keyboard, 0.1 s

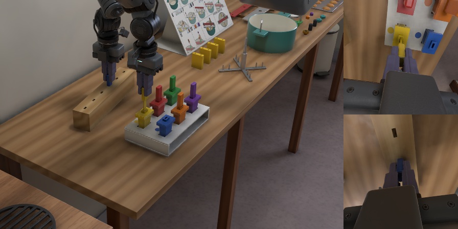R -178 869 1612, 0 100 0, -93 0 38, 11. L -49 797 1401, 1 100 1, 85 0 -53, 11. Base. Camera 969, 2 53 85, 100 -4 0

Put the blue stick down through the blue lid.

R> x11 L> f10 x11
